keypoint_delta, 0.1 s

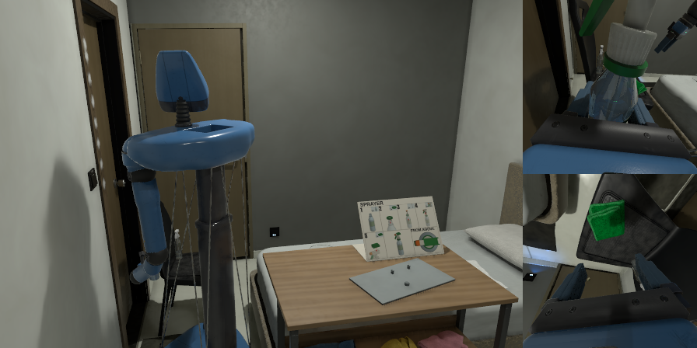R -309 1002 2262, -21 94 27, -78 0 -63, 88. L -617 1023 1893, 11 18 98, 99 0 -11, 56. Base. Camera 1735, -1 27 96, 100 2 0

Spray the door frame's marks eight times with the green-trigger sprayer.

R500519500 L500519500489500501511501499 B500500500
